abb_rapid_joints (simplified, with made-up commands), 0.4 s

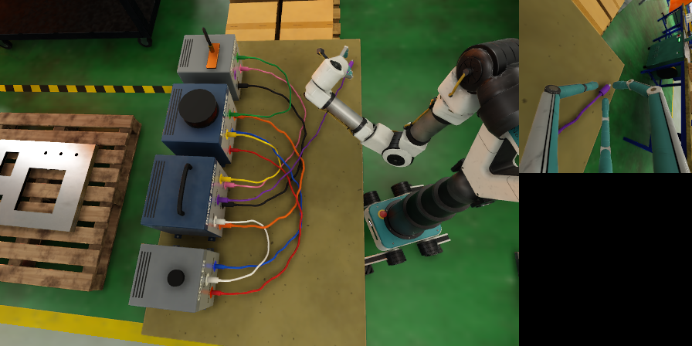R joints 11 -5 45 111 -60 -100 127, 153 -619 69, -49 -56 -67, -87 32 37, 33, tips 0 -23 199, 20 12 199, -20 11 200. Torso joints 408. Base. Camera 580 96 1089, 2 -34 -94, -96 27 -12
MoveAbsJ [11.1,-5.1,45.1,111.2,-60.5,-100.3,126.5], v10, fine, tool0;
g_MoveTo 33.4;
Set_thumb [0.0,-23.2,199.1];
Set_index [19.8,11.6,199.4];
Set_middle [-20.0,11.4,199.7];
Set_torso [408.5];
Set_base [0.0,0.0,0.0];

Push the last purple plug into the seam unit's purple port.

MoveAbsJ [4.5,-7.0,45.0,107.1,-64.2,-93.6,135.2], v100, fine, tool0;
Set_thumb [0.0,-22.7,199.0];
Set_index [19.4,11.4,199.0];
Set_middle [-19.6,11.3,199.2];
Set_base [0.1,-0.2,0.0];
